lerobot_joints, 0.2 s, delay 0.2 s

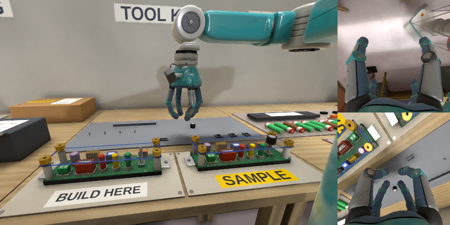R joints 50 84 -44 123 91 -90 78, 373 -365 938, 0 0 -100, 89 -46 0, 30, tips 0 -22 123, 22 0 123, 0 21 123, -22 0 123. L joints 87 103 -51 119 -59 108 -46, 311 398 1147, 0 0 -100, 0 -100 0, 126, tips 0 73 123, 73 0 123, 0 -73 123, -73 0 123. Torso joints 419. Base. Head -46 17. Camera 142 -67 1057, 67 -69 -29, -72 -70 0
{"right_j1.pos": 49.7, "right_j2.pos": 83.5, "right_j3.pos": -43.7, "right_j4.pos": 122.6, "right_j5.pos": 91.2, "right_j6.pos": -90.4, "right_j7.pos": 78.2, "right_grip.pos": 23, "right_thumb_x.pos": 0.0, "right_thumb_y.pos": -21.6, "right_thumb_z.pos": 122.9, "right_index_x.pos": 21.6, "right_index_y.pos": 0.0, "right_index_z.pos": 122.9, "right_middle_x.pos": 0.0, "right_middle_y.pos": 21.4, "right_middle_z.pos": 122.7, "right_ring_x.pos": -21.6, "right_ring_y.pos": 0.0, "right_ring_z.pos": 122.9, "left_j1.pos": 86.6, "left_j2.pos": 102.6, "left_j3.pos": -51.2, "left_j4.pos": 118.8, "left_j5.pos": -58.5, "left_j6.pos": 107.9, "left_j7.pos": -46.0, "left_grip.pos": 100, "left_thumb_x.pos": 0.0, "left_thumb_y.pos": 72.7, "left_thumb_z.pos": 123.1, "left_index_x.pos": 72.8, "left_index_y.pos": 0.0, "left_index_z.pos": 123.1, "left_middle_x.pos": 0.0, "left_middle_y.pos": -72.8, "left_middle_z.pos": 123.1, "left_ring_x.pos": -72.8, "left_ring_y.pos": 0.0, "left_ring_z.pos": 123.1, "t1.pos": 419.1, "forward.pos": 0.0, "left.pos": 0.0, "turn_left.pos": 0.0, "pan.pos": -45.8, "tilt.pos": 17.0}

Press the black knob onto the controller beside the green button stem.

{"right_j1.pos": 45.1, "right_j2.pos": 88.5, "right_j3.pos": -42.7, "right_j4.pos": 108.5, "right_j5.pos": 92.3, "right_j6.pos": -86.8, "right_j7.pos": 51.6, "right_grip.pos": 23, "right_thumb_x.pos": 0.0, "right_thumb_y.pos": -21.0, "right_thumb_z.pos": 123.0, "right_index_x.pos": 21.3, "right_index_y.pos": 0.0, "right_index_z.pos": 123.0, "right_middle_x.pos": 0.0, "right_middle_y.pos": 21.4, "right_middle_z.pos": 122.8, "right_ring_x.pos": -21.6, "right_ring_y.pos": 0.0, "right_ring_z.pos": 123.2, "left_j1.pos": 86.6, "left_j2.pos": 102.5, "left_j3.pos": -51.2, "left_j4.pos": 118.8, "left_j5.pos": -58.5, "left_j6.pos": 107.9, "left_j7.pos": -46.0, "left_grip.pos": 100, "left_thumb_x.pos": 0.0, "left_thumb_y.pos": 72.7, "left_thumb_z.pos": 123.1, "left_index_x.pos": 72.8, "left_index_y.pos": 0.0, "left_index_z.pos": 123.1, "left_middle_x.pos": 0.0, "left_middle_y.pos": -72.8, "left_middle_z.pos": 123.1, "left_ring_x.pos": -72.8, "left_ring_y.pos": 0.0, "left_ring_z.pos": 123.1, "t1.pos": 419.1, "forward.pos": 0.0, "left.pos": 0.0, "turn_left.pos": 0.0, "pan.pos": -45.7, "tilt.pos": 17.0}
